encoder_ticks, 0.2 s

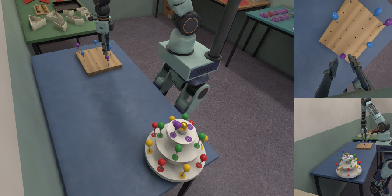R joints 16 32 -35 117 28 39 -31, 333 -300 137, 0 0 -100, -61 -80 0, 40. Torso joints 381. Base. Camera 648 637 701, -40 -59 -70, -86 51 7
2226,2407,1653,3383,2364,2494,1695,40,381,0,0,2048

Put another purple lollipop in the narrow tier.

2236,2421,1666,3385,2376,2478,1687,40,381,0,0,2048
